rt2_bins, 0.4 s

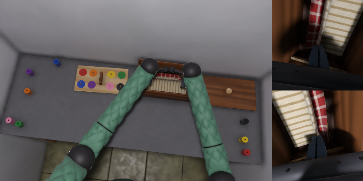R 804 -373 65, 16 -3 -99, 98 -14 16, 2. L 830 -181 64, 16 -2 -99, -98 14 -17, 2. Camera 363 -103 1288, 30 -1 -95, -2 -100 1

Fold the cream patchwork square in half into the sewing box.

0 137 127 113 125 107 128 255 137 127 113 125 110 128 255
